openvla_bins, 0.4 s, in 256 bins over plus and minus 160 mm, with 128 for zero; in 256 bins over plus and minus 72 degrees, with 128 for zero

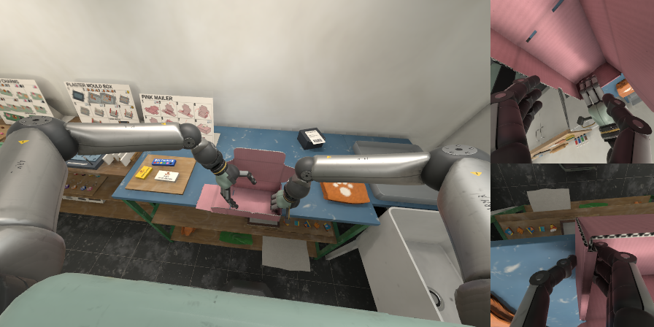R 165 193 742, -3 50 87, -99 -11 3, 3, tips 0 1 144, 23 22 145, 0 22 145, -23 21 145. L -9 114 664, 51 64 58, 71 -69 14, 98, tips 0 58 145, 23 -58 146, 0 -57 147, -23 -57 147. Base. Head 6 49. Camera 1539, 0 -65 -76

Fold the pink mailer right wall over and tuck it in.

128 128 128 128 128 128 0 128 128 128 128 128 128 128 128 128 128 128 128 194 139 155 131 129 134 199 128 128 128 128 128 128 128 128 128 128 128 128 128 128 128 128 128
